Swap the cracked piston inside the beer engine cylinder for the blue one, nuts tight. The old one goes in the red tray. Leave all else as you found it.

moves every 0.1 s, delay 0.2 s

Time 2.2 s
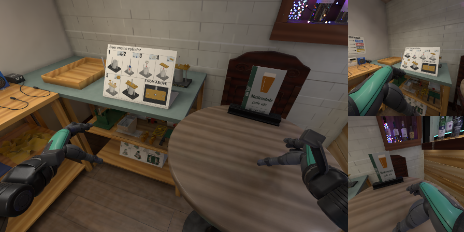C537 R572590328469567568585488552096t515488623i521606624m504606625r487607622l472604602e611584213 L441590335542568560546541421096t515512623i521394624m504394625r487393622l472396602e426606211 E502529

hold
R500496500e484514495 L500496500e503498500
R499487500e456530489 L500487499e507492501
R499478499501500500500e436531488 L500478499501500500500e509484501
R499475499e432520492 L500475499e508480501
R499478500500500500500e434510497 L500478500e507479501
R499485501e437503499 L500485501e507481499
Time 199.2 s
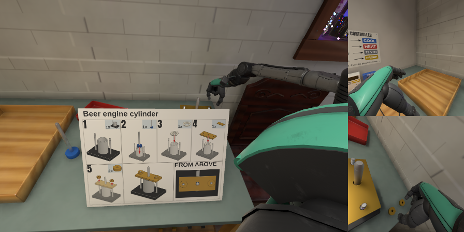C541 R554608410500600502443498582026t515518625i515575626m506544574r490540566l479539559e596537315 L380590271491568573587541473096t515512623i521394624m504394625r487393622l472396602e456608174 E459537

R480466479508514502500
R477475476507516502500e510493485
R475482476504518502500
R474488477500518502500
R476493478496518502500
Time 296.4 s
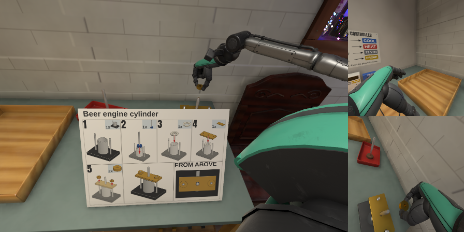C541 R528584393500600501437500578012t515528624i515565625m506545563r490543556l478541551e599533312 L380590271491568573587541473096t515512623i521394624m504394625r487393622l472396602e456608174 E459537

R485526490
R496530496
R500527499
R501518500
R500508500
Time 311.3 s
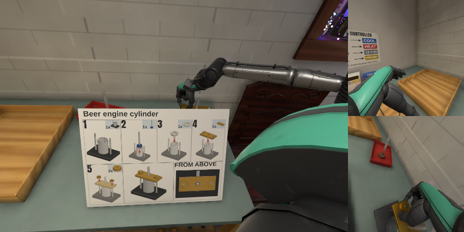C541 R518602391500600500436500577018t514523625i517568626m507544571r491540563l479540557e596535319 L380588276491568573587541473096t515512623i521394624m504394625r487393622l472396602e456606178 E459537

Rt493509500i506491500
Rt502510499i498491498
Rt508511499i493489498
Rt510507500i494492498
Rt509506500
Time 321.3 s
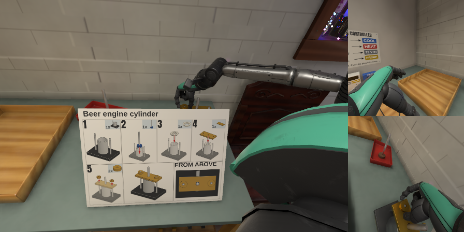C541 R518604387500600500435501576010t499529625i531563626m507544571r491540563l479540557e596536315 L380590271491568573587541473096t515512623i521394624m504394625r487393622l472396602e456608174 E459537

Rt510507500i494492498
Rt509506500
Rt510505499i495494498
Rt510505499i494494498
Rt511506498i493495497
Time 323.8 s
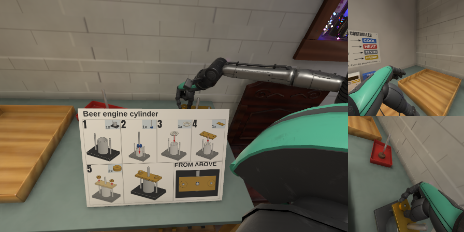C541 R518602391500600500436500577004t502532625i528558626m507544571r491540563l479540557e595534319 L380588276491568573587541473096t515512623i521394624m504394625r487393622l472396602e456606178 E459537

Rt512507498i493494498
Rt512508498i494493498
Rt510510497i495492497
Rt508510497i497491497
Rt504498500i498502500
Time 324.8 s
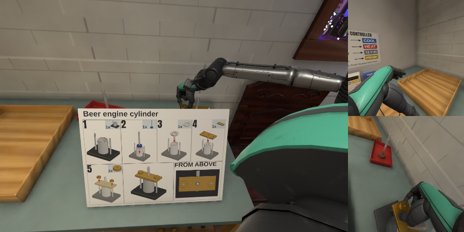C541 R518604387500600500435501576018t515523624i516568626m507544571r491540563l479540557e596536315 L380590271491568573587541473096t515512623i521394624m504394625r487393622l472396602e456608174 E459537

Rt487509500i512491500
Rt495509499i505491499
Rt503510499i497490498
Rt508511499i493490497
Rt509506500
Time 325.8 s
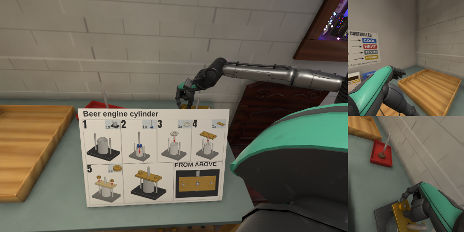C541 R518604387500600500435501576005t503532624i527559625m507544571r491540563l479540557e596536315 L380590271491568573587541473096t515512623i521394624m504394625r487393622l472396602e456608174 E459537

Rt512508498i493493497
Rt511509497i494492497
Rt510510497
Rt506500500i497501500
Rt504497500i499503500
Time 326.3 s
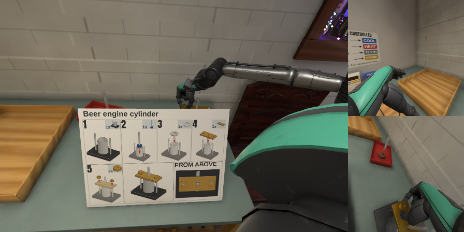C541 R518604387500600500435500576012t512527624i517564626m507544571r491540563l479540557e596536315 L380590271491568573587541473096t515512623i521394624m504394625r487393622l472396602e456608174 E459537

Rt502496500i499504500
Rt497497500i503503500
Rt489500500i509500500
Rt484504500i515496500
Rt484508500i515492500
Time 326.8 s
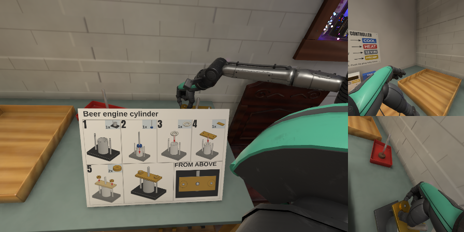C541 R518604387500600500435501576018t515524624i516568626m507544571r491540563l479540557e596536315 L380590271491568573587541473096t515512623i521394624m504394625r487393622l472396602e456608174 E459537

Rt491509500i508492500
Rt501510500i500491499
Rt507511499i494489498
Rt509510499i494490497
Rt509506499i495493498
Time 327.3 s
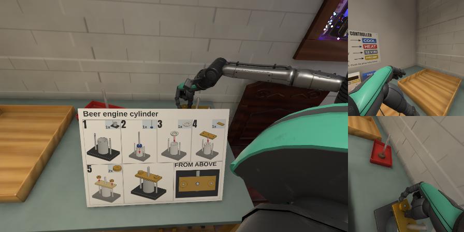C541 R518604387500600500435501576002t500533625i530558625m507544571r491540563l479540557e596536315 L380590271491568573587541473096t515512623i521394624m504394625r487393622l472396602e456608174 E459537

Rt510505499i495494497
Ri494495497
Rt511505498i493495497
Rt512506498i492494497
Rt513507498i493493498
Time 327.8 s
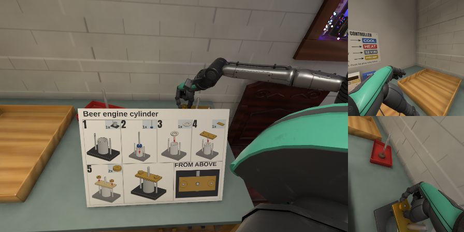C541 R518604387500600500435501576006t503531624i527560625m507544571r491540563l479540557e596536315 L380590271491568573587541473096t515512623i521394624m504394625r487393622l472396602e456608174 E459537

Rt512509497i494492497
Rt510511497i495491497
hold
Rt503507498i499494498
Rt501500499i500501499
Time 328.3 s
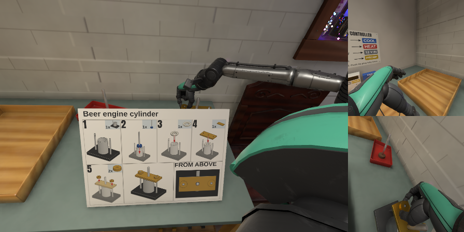C541 R518604387500600500435500576012t515527624i516564626m507544571r491540563l479540557e596536315 L380590271491568573587541473096t515512623i521394624m504394625r487393622l472396602e456608174 E459537

Rt500496500i499505500
Ri499504500
Ri500503500
Rt499499500
Ri501500500
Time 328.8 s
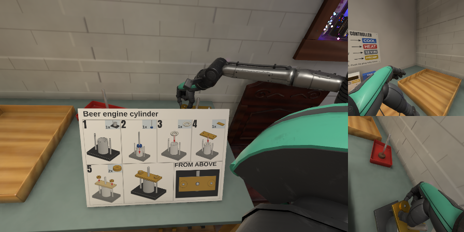C541 R518604387500600500435500576018t516523624i515569625m507544571r491540563l479540557e596536315 L380590271491568573587541473096t515512623i521394624m504394625r487393622l472396602e456608174 E459537

Rt500501500
Ri500501500m500500502r500500501l500500501
Rt499500500m499500502r500500502l500500502
Rt499500500m499500502
Rt499505500i499495500m499500502r499500502l500499502
Ri500495500
Rt500505500i500495500
Rt500499500i500495500m500500501
Rt500503499i500497499
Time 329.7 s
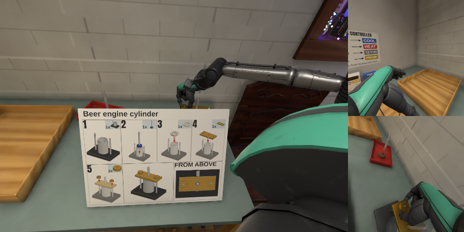C541 R518604387500600500435501576014t515526625i515566626m506544574r490540566l479539560e596536315 L380590271491568573587541473096t515512623i521394624m504394625r487393622l472396602e456608174 E459537

Rt501507498i501493498m500500498r500500498l500501498
Rt501508498i501494498m500500497r500500497l501500497
Rt501508499
Rm500500497r500500497l501500497
Rm500500497r500500497
Rm500500497l500500498
Rm500500497r500501497l500501498
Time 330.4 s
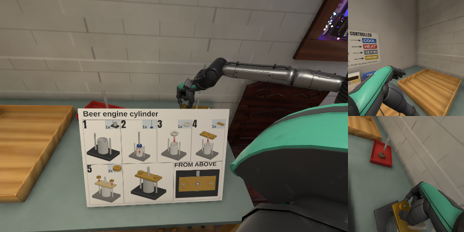C541 R518604387500600500435501576012t515527625i515565625m506544570r490540562l479539556e596536315 L380590271491568573587541473096t515512623i521394624m504394625r487393622l472396602e456608174 E459537

hold
Rm500500497
Rr500501499l500501499
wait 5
Rt500503499i500497499m500500501r500500501l500500501
Rt500496500i500504500m500500502r500500502l500500502
Rt498495500i502505500m500500503r500499503
Rt493497500i507503500m500500503l500499502
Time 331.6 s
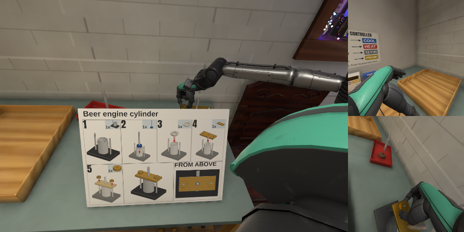C541 R518604387500600500435501576013t515527625i515565625m506544566r490541559l478541554e596536315 L380590271491568573587541473096t515512623i521394624m504394625r487393622l472396602e456608174 E459537

Rt487502500i513498500m500500503r500500502l501499502
Rt485507500i515493500r500500502
Rt489509500i510492500m500500502
Rt497509500i503492499r500500502l500500501
Rt504509500i497491499
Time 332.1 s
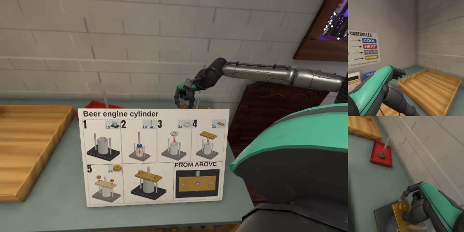C541 R518604387500600500435501576013t501527625i530565625m506544570r490541563l479540557e596536315 L380590271491568573587541473096t515512623i521394624m504394625r487393622l472396602e456608174 E459537

Rt507509499i494491498m500500501l500500501
Rt507506500i495494499
Rt507504500i496497499m500500501
Rt509503500i496497499r500500501
Rt510503499i495498498l500500501
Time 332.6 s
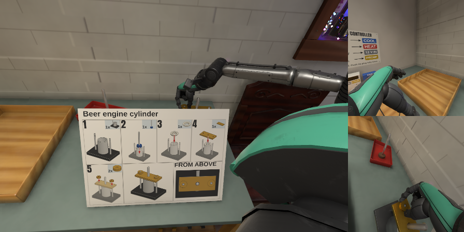C541 R518604387500600500435501576002t500533625i528558625m506544571r490541564l478540558e596536315 L380590271491568573587541473096t515512623i521394624m504394625r487393622l472396602e456608174 E459537

Rt511503499i494498498
Rt511504498i493497498
Rt511505498i493496498m500500501
Rt510506498i493495498
Rt509507498
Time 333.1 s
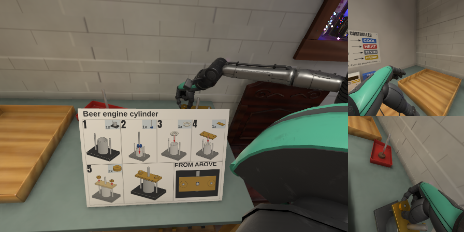C541 R518604387500600500435501576010t508529625i521563625m506544572r490541565l478540559e596536315 L380590271491568573587541473096t515512623i521394624m504394625r487393622l472396602e456608174 E459537

Rt505499500i497502500
Rt503496500i499505500
Rt501495500i499506500
Rt496497500i504504500
Rt488501500i511500500
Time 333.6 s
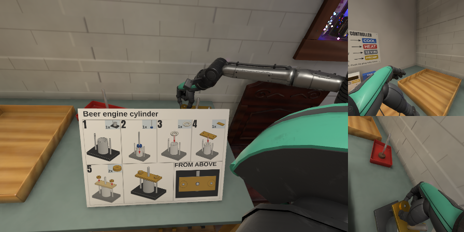C541 R518604387500600500435500576017t516524625i515568625m506544573r490541565l478540559e596536315 L380590271491568573587541473096t515512623i521394624m504394625r487393622l472396602e456608174 E459537

Rt483506500i516494500
Rt484508500i514492500
Rt493509500i507491500
Rt502509500i499491499
Rt507510499i494491498
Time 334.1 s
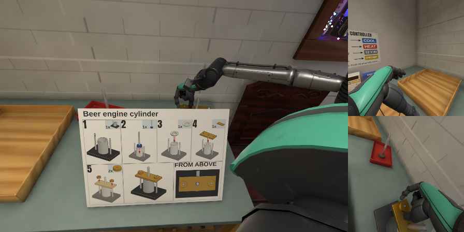C541 R518604387500600500435501576009t497530625i532562625m506544573r490541565l478540559e596536315 L380590271491568573587541473096t515512623i521394624m504394625r487393622l472396602e456608174 E459537

Rt508506500
Rt507504500i496496499
Rt507503500i496497499
Rt509503499i495497498
Rt510503499i494498498
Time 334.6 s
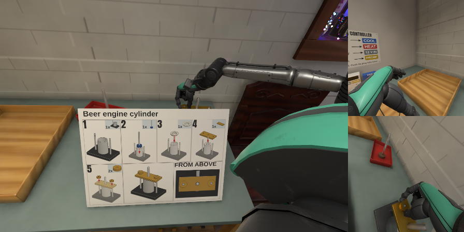C541 R518604387500600500435501576003t501533625i528558625m506544573r490541565l478540559e596536315 L380590271491568573587541473096t515512623i521394624m504394625r487393622l472396602e456608174 E459537

Rt511503498i493497498
Rt512505499i493497499
Rt511506498i493495498
Rt510507498
Rt506500500i497501500
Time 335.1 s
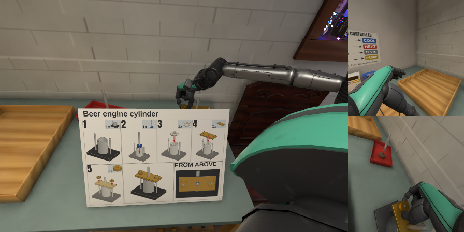C541 R518604387500600500435500576011t511528625i518564625m506544573r490541565l478540559e596536315 L380590271491568573587541473096t515512623i521394624m504394625r487393622l472396602e456608174 E459537

Rt503497500i498503500
Rt502495500i499505500
Rt498496500i501504500
Rt491499500i508502500
Rt485504500i514497500
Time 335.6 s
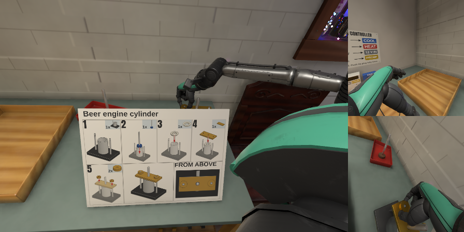C541 R518604387500600500435501576017t516524625i515568625m506544573r490541565l478540559e596536315 L380590271491568573587541473096t515512623i521394624m504394625r487393622l472396602e456608174 E459537

Rt484508500i516492500
Rt490509500i510491500
Rt498509499i502491499
Rt505510499i496491498
Rt507509499i494492498
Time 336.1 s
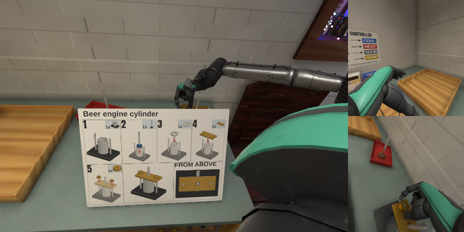C541 R518604387500600500435501576008t498530625i532561626m506544573r490541565l478540559e596536315 L380590271491568573587541473096t515512623i521394624m504394625r487393622l472396602e456608174 E459537

Rt507505500i495495499
Rt507504500i495496499
Rt508503500i495497499
Rt510503499i494497498
Rt511503499i493497498
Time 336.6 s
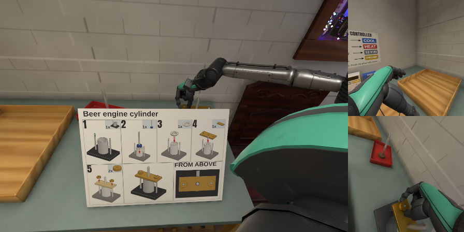C541 R518604387500600500435501576003t501533625i528559625m506544573r490541565l478540559e596536315 L380590271491568573587541473096t515512623i521394624m504394625r487393622l472396602e456608174 E459537

Rt512504499i493497498
Rt512506498i493495498
Rt511507498i495494498
Rt509508498
Rt504499500i498502500
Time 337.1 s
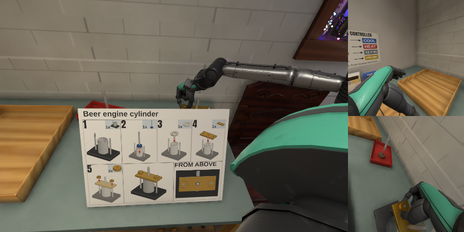C541 R518604387500600500435500576012t512527625i517564626m506544573r490541565l478540559e596536315 L380590271491568573587541473096t515512623i521394624m504394625r487393622l472396602e456608174 E459537

Rt502496500i498505500
Rt500495500i499505500
Rt494497500i505503500
Rt487501500i512498500
Rt483507500i516494500
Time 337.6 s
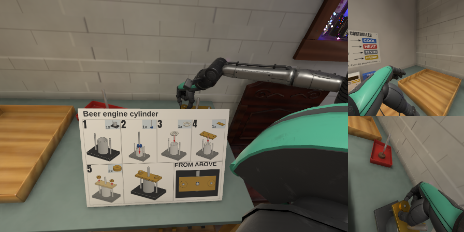C541 R518604387500600500435501576018t516523625i515569626m506544573r490541565l478540559e596536315 L380590271491568573587541473096t515512623i521394624m504394625r487393622l472396602e456608174 E459537

Rt487509500i513491500
Rt495509499i505492499
Rt503510499i498491498
Rt507509499i494491498
Rt507505500i495494499
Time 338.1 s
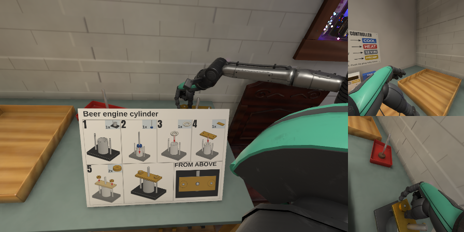C541 R518604387500600500435501576005t498532625i532560625m506544573r490541565l478540559e596536315 L380590271491568573587541473096t515512623i521394624m504394625r487393622l472396602e456608174 E459537

Rt507504500i496496499
Rt508504500i496496498
Rt509503500i494497498
Rt511503499i494497498
Rt512504499i493497498
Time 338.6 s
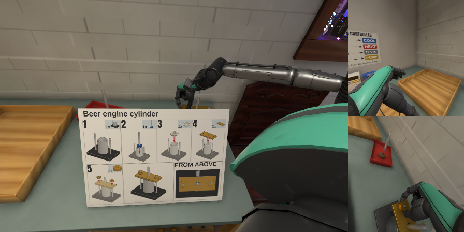C541 R518604387500600500435501576004t501532625i528559625m506544573r490541565l478540559e596536315 L380590271491568573587541473096t515512623i521394624m504394625r487393622l472396602e456608174 E459537

Rt513505498i493496498
Rt512506498i493495498
hold
Rt505500500i497501500
Rt502497500i498504500
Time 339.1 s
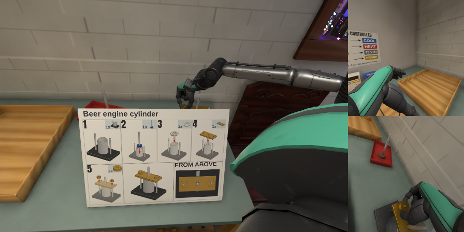C541 R518604387500600500435501576012t513527625i517565625m506544573r490541565l478540559e596536315 L380590271491568573587541473096t515512623i521394624m504394625r487393622l472396602e456608174 E459537

Rt501496500i499505500
Rt497496500i502503500
Rt489499500i509500500
Rt484505500i515495500
Rt484508500i515492500
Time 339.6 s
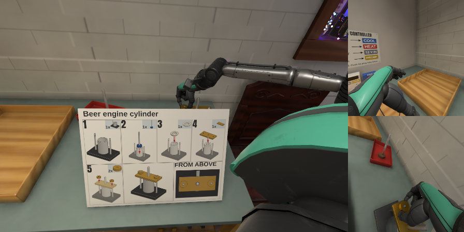C541 R518604387500600500435501576019t513523625i518569625m506544573r490541565l478540559e596536315 L380590271491568573587541473096t515512623i521394624m504394625r487393622l472396602e456608174 E459537

Rt491509500i508492500
Rt500509500i501492499
Rt506510499i495491498
Rt508509499i495492498
Rt507505500i496495499
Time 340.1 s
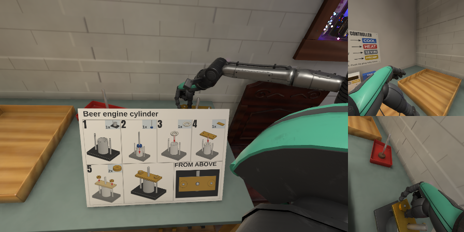C541 R518604387500600500435501576003t499533625i530558625m506544573r490541565l478540559e596536315 L380590271491568573587541473096t515512623i521394624m504394625r487393622l472396602e456608174 E459537

Rt508504500i496496499
Rt509503499i495497498
Rt510503499i493497498
Rt511504499i492497498
Rt511505498i492496498
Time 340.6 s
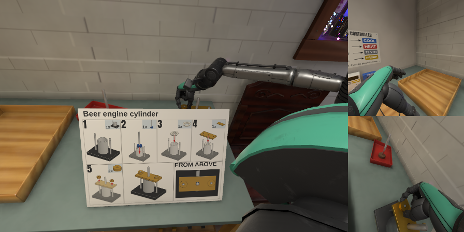C541 R518604387500600500435501576007t504530625i526560625m506544573r490541565l478540559e596536315 L380590271491568573587541473096t515512623i521394624m504394625r487393622l472396602e456608174 E459537

Rt511507498i493495498
Rt509508498
Rt507509498
Rt503498500i498503500
Rt502496500i499506500
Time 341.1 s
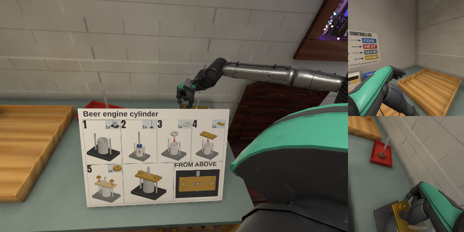C541 R518604387500600500435501576012t515527625i516564625m506544573r490541565l478540559e596536315 L380590271491568573587541473096t515512623i521394624m504394625r487393622l472396602e456608174 E459537

Rt499496500i500505500
Rt493498500i507502500
Rt486503500i513497500
Rt483507500i516493500
Rt488509500i511492500
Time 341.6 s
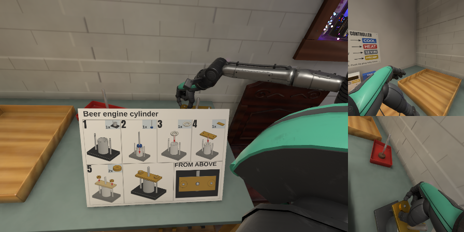C541 R518602391500600500436501577018t509523625i521569625m506544573r490541565l478540559e596535319 L380588276491568573587541473096t515512623i521394624m504394625r487393622l472396602e456606178 E459537

Rt496509499i503492499
Rt504510499i497491498
Rt507509499i494491498
Rt508505500i496495499
Ri496497499
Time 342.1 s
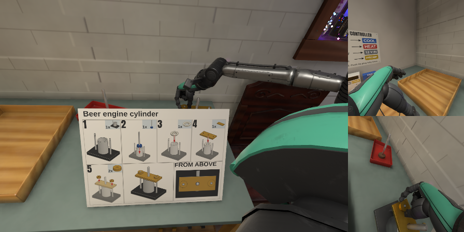C541 R518604387501600500435501576002t499534625i530557624m506544573r490541565l478540559e596536315 L380590271491568573587541473096t515512623i521394624m504394625r487393622l472396602e456608174 E459537

Rt509503500i496497499
Rt509503499i494498498
Rt511503499i494498498
Rt511504498i493497498
Rt511505498i493496498
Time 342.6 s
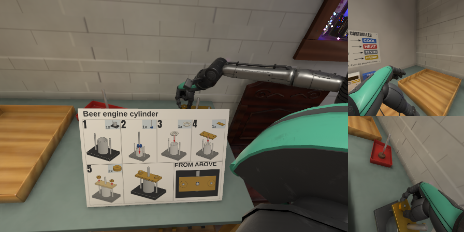C541 R518604387500600500435500576006t504531625i525560625m506544573r490541565l478540559e596536315 L380590271491568573587541473096t515512623i521394624m504394625r487393622l472396602e456608174 E459537

Rt511506498i494495498
Ri496494499
Rt505499500i497502500
Rt503496500i498505500
Rt501495500i499505500
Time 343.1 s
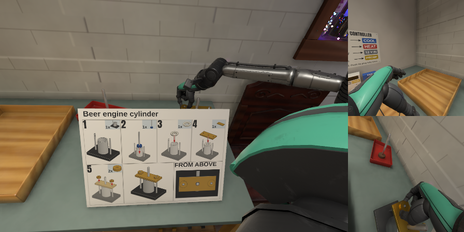C541 R518604387500600500435500576012t514527625i515564625m506544573r490541565l478540559e596537315 L380590271491568573587541473096t515512623i521394624m504394625r487393622l472396602e456608174 E459537

Rt496497500i504504500
Rt488501500i511500500
Rt483506500i515495500
Rt484508500i514492500
Rt493509500i507491500
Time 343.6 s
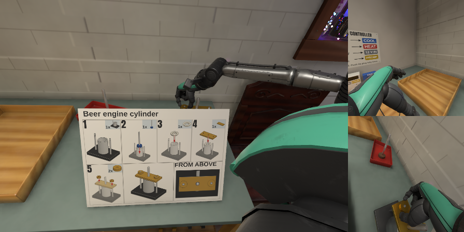C541 R518604387500600500435501576016t506525625i525568625m506544573r490541565l478540559e596536315 L380590271491568573587541473096t515512623i521394624m504394625r487393622l472396602e456608174 E459537

Rt502509500i500491499
Rt507510499i495491498
Rt508506500i495494498
Rt507504500i496496499
Rt508503500i496497499
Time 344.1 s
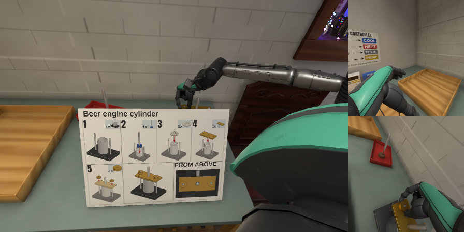C541 R518604387500600500435501576002t500534625i530557625m506544573r490541565l478540559e596536315 L380590271491568573587541473096t515512623i521394624m504394625r487393622l472396602e456608174 E459537

Rt509503500i495498499
Rt510503499i493498498
Rt511503499i493497498
Rt512504498i493496498
Rt511506498i493495498
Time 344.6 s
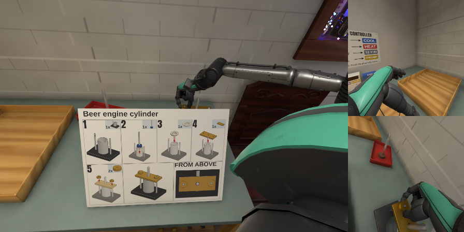C541 R518604387500600500435501576009t506529625i523562625m506544573r490541565l478540559e596536315 L380590271491568573587541473096t515512623i521394624m504394625r487393622l472396602e456608174 E459537

Rt510507498
Rt506500500i497501500
Rt504498500i499504500
Rt502495500i499505500
Rt498496500i501504500
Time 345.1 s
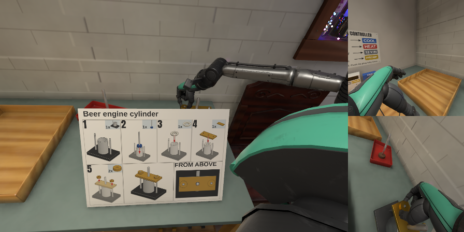C541 R518604387500600500435501576014t516526625i515566625m506544573r490541565l478540559e596536315 L380590271491568573587541473096t515512623i521394624m504394625r487393622l472396602e456608174 E459537

Rt491499500i508501500
Rt485504500i514496500
Rt483508500i515492500
Rt489509500i509492500
Rt498509499i502492499
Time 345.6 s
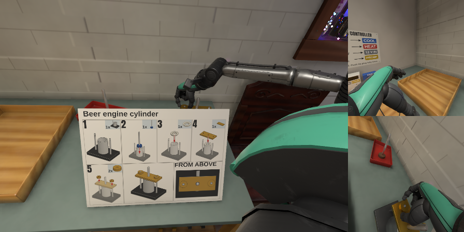C541 R518604387500600500435501576016t505525625i526567625m506544573r490541565l478540559e596536315 L380590271491568573587541473096t515512623i521394624m504394625r487393622l472396602e456608174 E459537

Rt505510499i496491498
Rt508509499i495491498
Rt508505500i496495499
Rt508504500i496496499
Rt508503500i495497499
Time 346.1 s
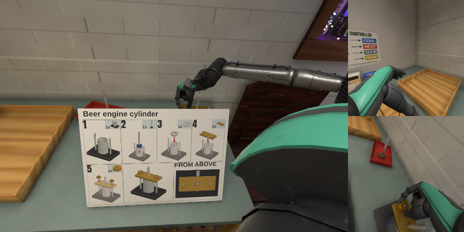C541 R518604387500600500435501576002t500534625i529558625m506544573r490541565l478540559e596536315 L380590271491568573587541473096t515512623i521394624m504394625r487393622l472396602e456608174 E459537

Rt510503499i494497498
Rt511503499i493497498
Rt512504499i492497498
Rt512506498i493496498
Rt511507498i494494498
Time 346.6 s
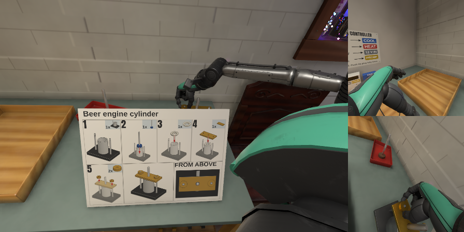C541 R518604387500600500435500576009t505529625i523562625m506544573r490541565l478540559e596536315 L380590271491568573587541473096t515512623i521394624m504394625r487393622l472396602e456608174 E459537

Rt509508498
Rt505499500i498502500
Rt503496500i499505500
Rt500495500
Rt494497500i505503500
